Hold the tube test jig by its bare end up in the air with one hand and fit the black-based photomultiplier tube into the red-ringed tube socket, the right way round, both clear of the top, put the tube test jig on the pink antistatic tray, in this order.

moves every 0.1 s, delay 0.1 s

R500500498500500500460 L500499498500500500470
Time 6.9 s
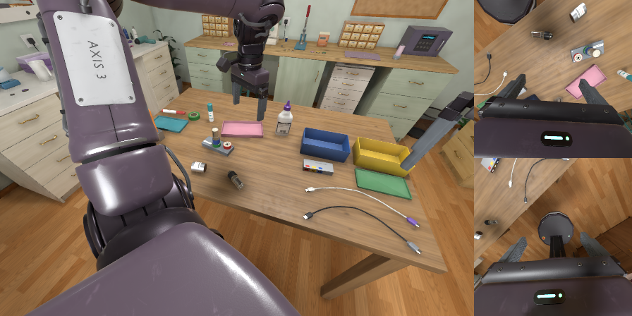C545 R564544278500600500558500419110e558483200 L508576378500600500442500581110e453497324

R502503506501499502460 L496505502500506500500
R505509518503496506460e514507511 L490514508500515500500
R510515531506494510500e524514517 L484524515500525500500
R513519541508492513500e531521523 L479531520501532500500e493515514
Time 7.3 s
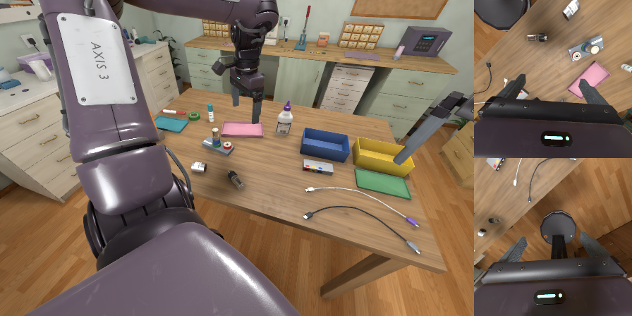C545 R565547284494600503561506421107e561485203 L505581381500600500456500590105e453498325

R515521545509491514460e532526528 L477534521501536500500
R514521546510492513464e530531532 L476534521500537500500
R514521546511492513500e526535534 L477534520500537500500
R515521545511491513500e519536535 L478535519501536499500
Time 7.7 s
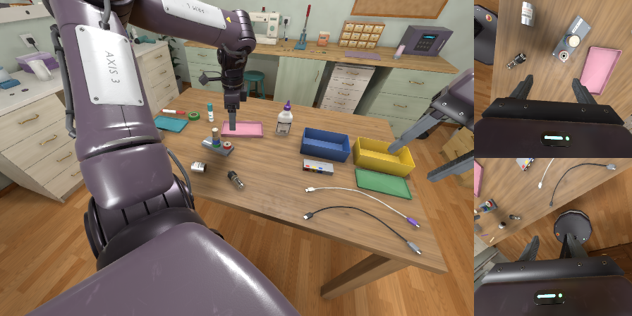C545 R572557304472595513567529432050e574495214 L495596390500600499510501600080e451503329

R513518540510493512500 L484534513501531499500
R510514533509495509500 L492530505501523500500
R506509520507496506500 L497520500501514500500
R502503506
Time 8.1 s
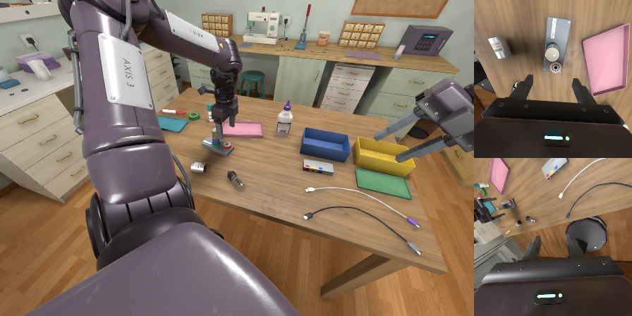C545 R577564321456587521567548444050e579509227 L489611395500600499550500587080e452508333

L500499497501501500500
hold
hold
hold
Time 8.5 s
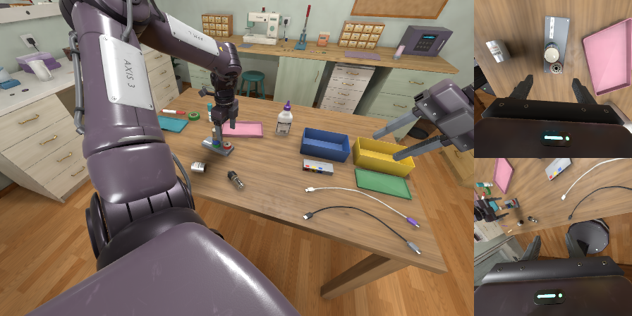C545 R577565322454586523567550445050e580511228 L489612395500600500552500585080e452508335

hold
L500498498
hold
L499498498
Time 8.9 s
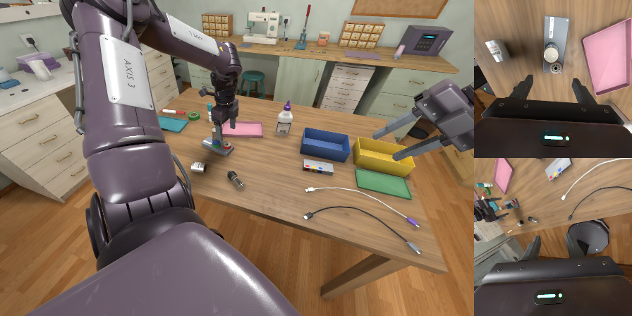C545 R577565322454586523567550445050e580511228 L490612395500600500552500585080e452508334

hold
hold
R500499500503498503500 L500512499500500500496
R499500502506496507500 L500527499
R500500505509495510500 L500535499
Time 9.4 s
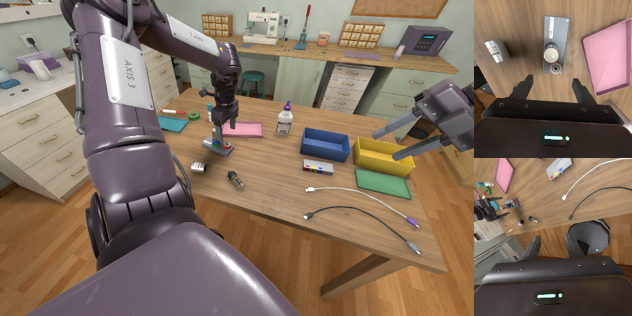C545 R578565322453585524567552447050e581512228 L490614395500600500552500585080e453509335

R500500506512493511500 L500535499
R500499505513493512500 L500531499500500500500
R499499505513494512500 L499525498
R499499504511495510500 L500517498
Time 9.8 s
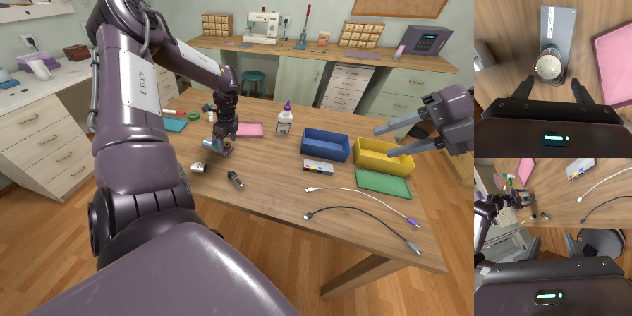C545 R577565325437571531561570464050e589520226 L489630395500600499552501585076e454517341

R499499502509497507500 L499510499
R499499500505499504500 L499504499
hold
hold
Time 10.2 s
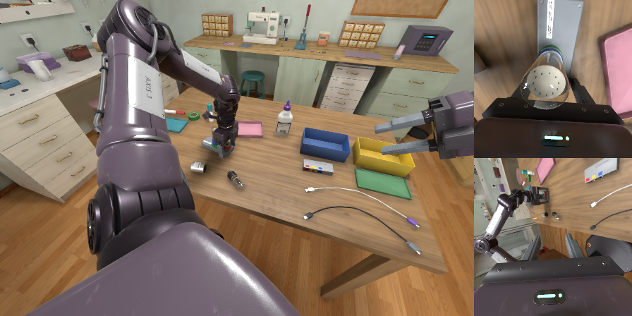C545 R577565327428559536554581476050e594527224 L489636395500600499552500585076e454521343

L500498498500500500460
L500499498500500500460
L500499499500500500460
hold
L499498498501500500460
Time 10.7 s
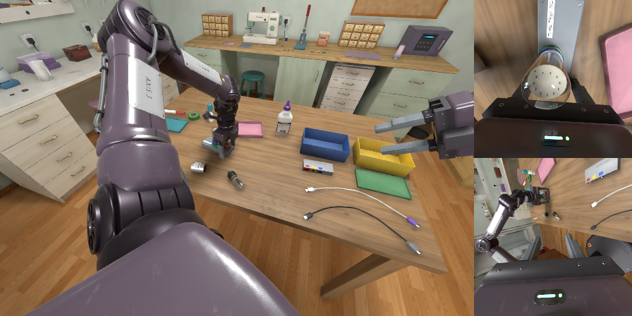C545 R577565327428559536554581476050e594527224 L489636395500600499552501585068e454521343

L499498498501500500490
L499499499500500500490
L500499499500500500490
hold
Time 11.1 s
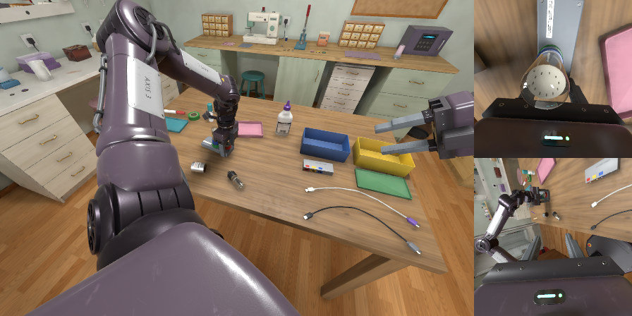C545 R577565327428559536554581476050e594527224 L489636395500600500552500585057e454521343

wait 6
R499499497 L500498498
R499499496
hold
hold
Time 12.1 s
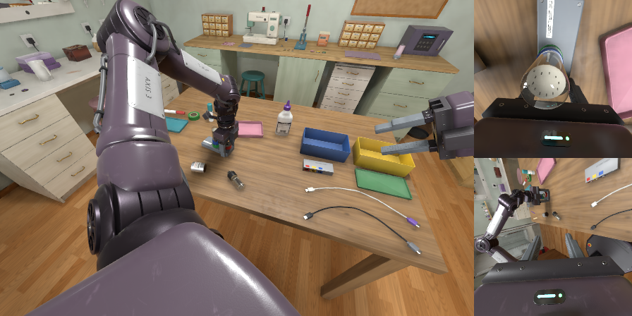C545 R577565327428559536554581476050e594527224 L490636395500600500552500585057e454520342

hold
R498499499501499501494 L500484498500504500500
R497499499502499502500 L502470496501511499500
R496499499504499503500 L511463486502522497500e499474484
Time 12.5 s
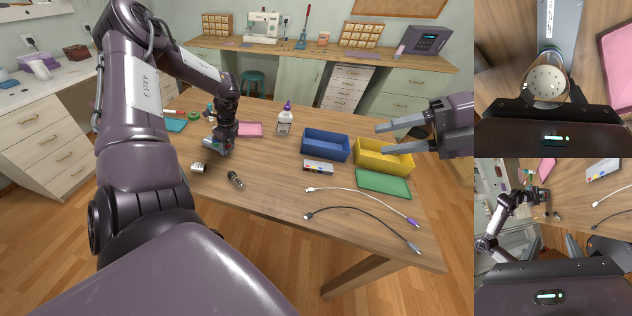C545 R577565327427558536553581478049e594527224 L490631395501600500556500583057e454519341

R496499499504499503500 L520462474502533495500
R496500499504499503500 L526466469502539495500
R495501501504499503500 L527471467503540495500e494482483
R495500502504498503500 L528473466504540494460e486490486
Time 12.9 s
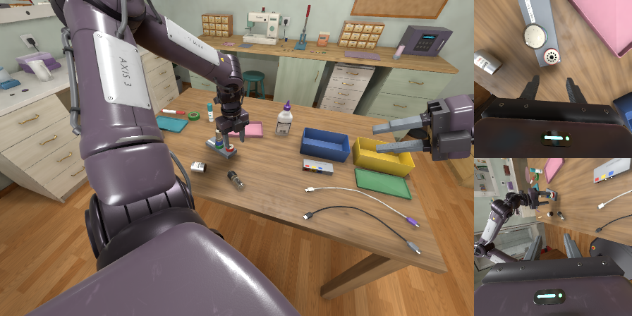C545 R575565328424552538550585483044e596530223 L499616385508600501590492544048e451507333

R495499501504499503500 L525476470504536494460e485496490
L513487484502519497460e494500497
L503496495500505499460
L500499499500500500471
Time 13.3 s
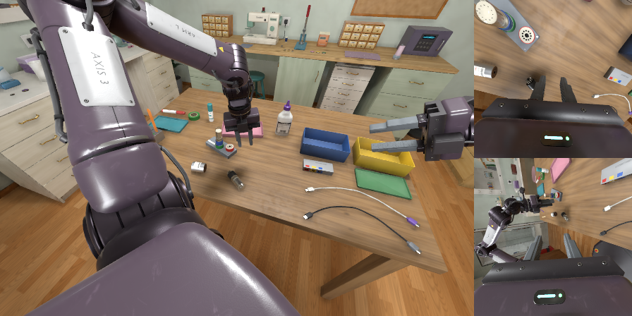C545 R574565329422548539547587488044e597533223 L508608375515599501599485504022e445503328

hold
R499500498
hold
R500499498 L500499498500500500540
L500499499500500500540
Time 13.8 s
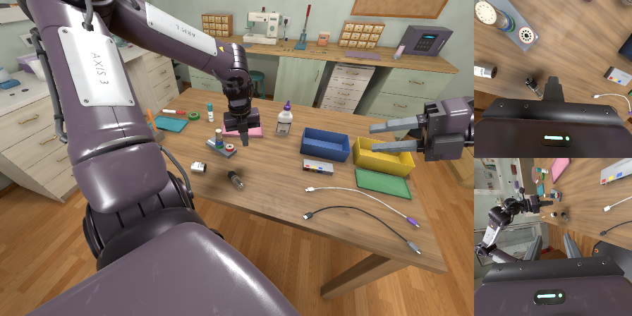C545 R574565329422548539547587488044e597533223 L508608375515599502599485504000e445503327

R499499498 L499499499500500500540
L499499499500500500540
L500499498500500500540
L500499498500500500540
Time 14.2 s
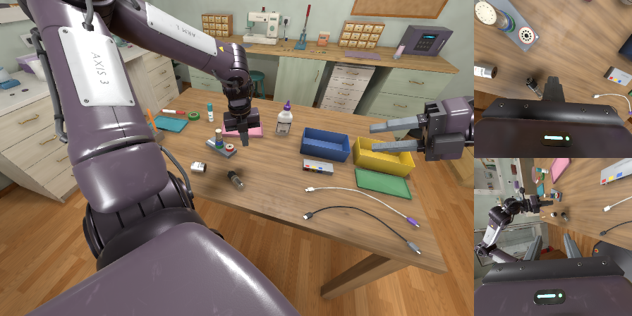C545 R574565329422548539547587488044e597533223 L507608375515599501599485504006e445503327

L499499498500500500540
L499499499501500500540
L500499499501500500527
hold
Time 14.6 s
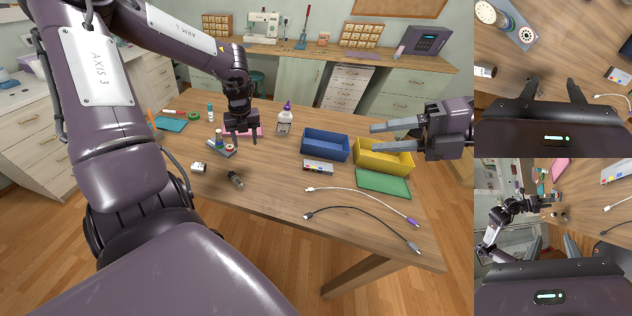C545 R574565329422548539547587487044e597533223 L507608375515599502599485504064e445503327

hold
hold
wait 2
L498499499
hold
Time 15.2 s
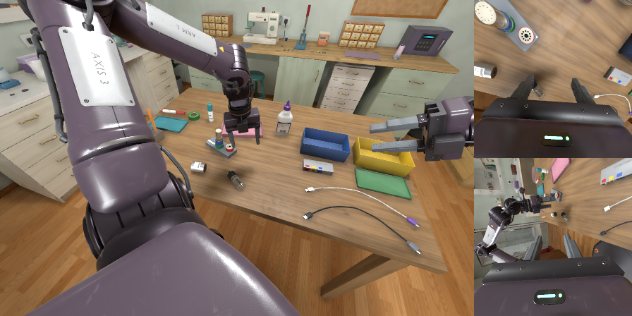C545 R574565329422548539547587487044e597533223 L508608375515599502599485504076e445503327

hold
L500498498
hold
L499499499500499500500
L495503503499494501500
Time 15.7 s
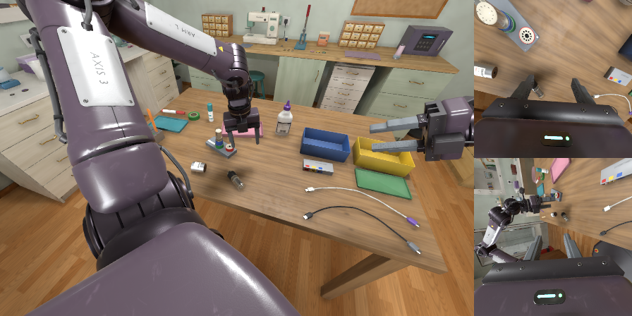C545 R574565329422548539547587488044e597533223 L507608375515599502599485504076e445503327

L491507508498488502500
L489510510497484503500
L488510512498482503500
L487510512498482503500
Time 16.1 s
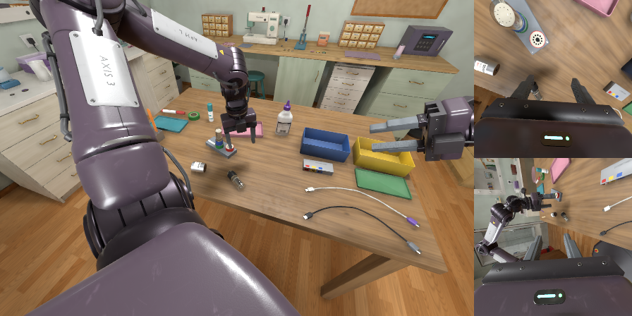C545 R574565329422548539547587487044e597533223 L504612379511599501596489524076e446506330

L487510511498482503500
L487510512499481503500
L488511512499482503500
L488510512499482504500
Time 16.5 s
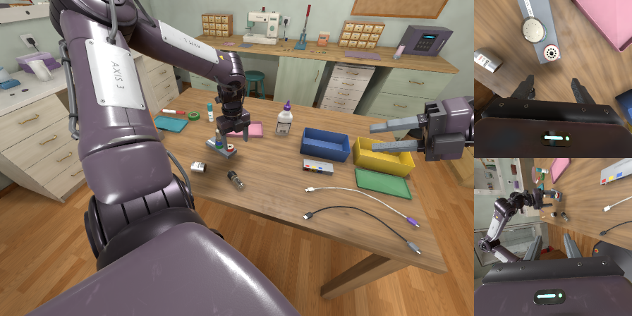C545 R574565329422548539547587487044e597533223 L498617385506600500586494551076e447510334

L488511511499482504500
L488515510500484503500
L489519509500486502500
L494523505500491501500
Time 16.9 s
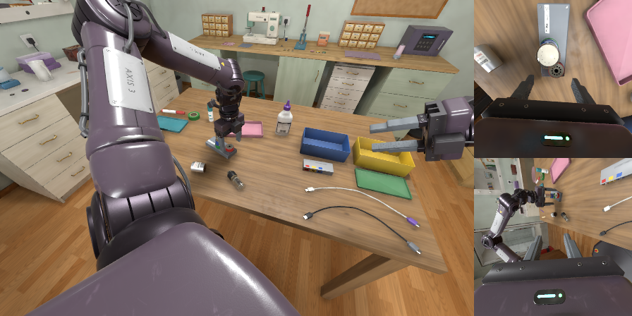C545 R574565329422548539547587487044e597533223 L493624391501600500570499571076e449515338

L498525501
L500521498
L500514498
L500506498
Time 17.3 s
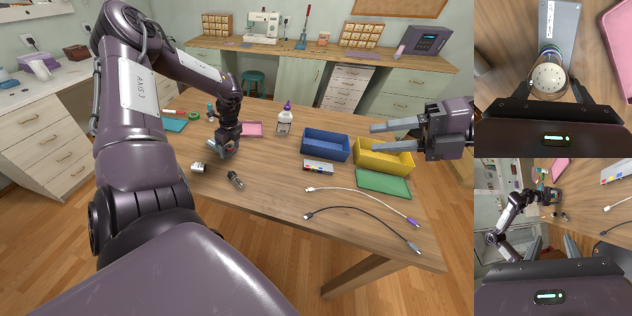C545 R574565329422548539547587487044e597533222 L492634392500600500566500575076e451521342

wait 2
L499499499500500500460
L499499499500500500460
L499499499500500500460
hold
L500498498
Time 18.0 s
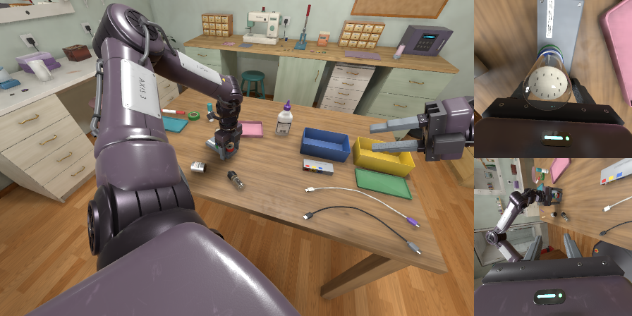C545 R574565329422548539547587487044e597533222 L492635392500600500566500575076e451522342

hold
L500498499500500500460
L499499499500500500490
L499499499501500500490
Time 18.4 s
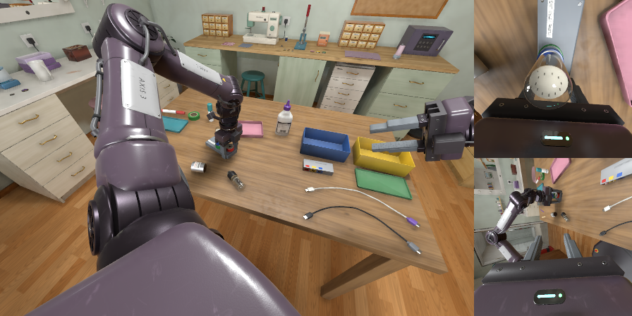C545 R574565329422548539547587488044e598533222 L492635392500600499566500575058e451522343

L499499499500500500490
hold
hold
hold
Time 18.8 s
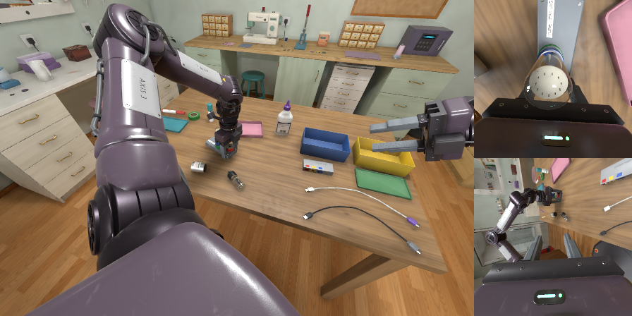C545 R574565329422548539547587488044e597533223 L492635392501600500566500575057e451522343

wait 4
R499499499501500500500 L500486498501504500500
R498499499502500501500 L502472496501510499500e500483491
R497499498502499502500 L510464487501520497500e498476486
R498499498502499502500 L518462478502530495500e497474483
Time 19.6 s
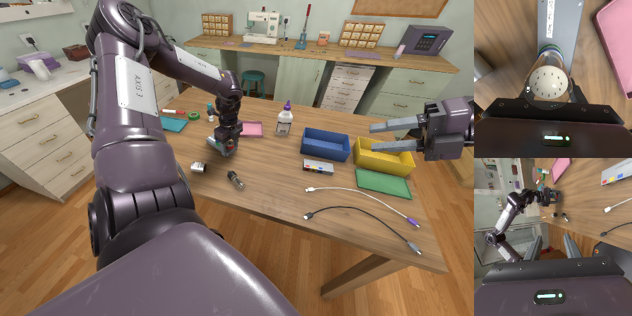C545 R574565329421547540547588489044e598534222 L493630391502600500571499570057e450518340

R497499499503499502500 L524464472503536495500
R497500499 L525469469504537495500
R497500500502500501500 L527471468504538494500
R497499500503499502500 L527471468505538494500e491490486
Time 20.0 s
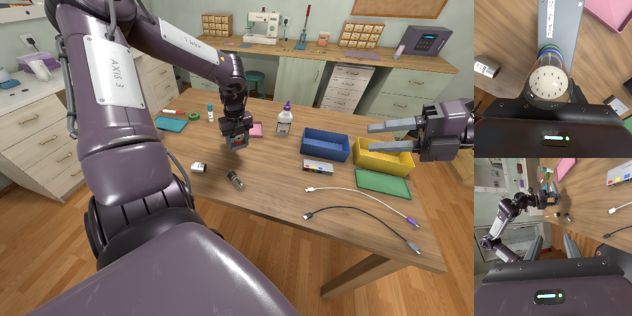C545 R573565329420544540545589492044e598536222 L502615380510600501596490525057e447507331

R497500499503499502500 L527471468507537494500e487497490
R497500499503500502500 L527471469508537494500e487499492
R497499499503500502500 L527471468508538495500e490499493
R497499500503499502500 L527471468509537495500e492500495
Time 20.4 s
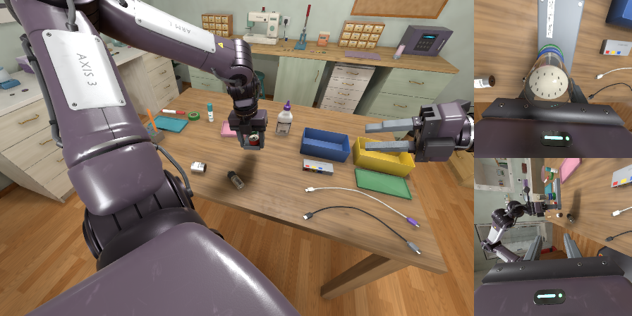C545 R572565330418540541542591496044e599538222 L515603366520598502592482466057e441503325

R497500500502499502500 L527471469510537494500e495497493
R497500499502500502500 L527471468511537494500e495500497
R497499499503500501500 L527470468512536495500e497500498
R498499499503499501500 L526471469513535495500e502495495
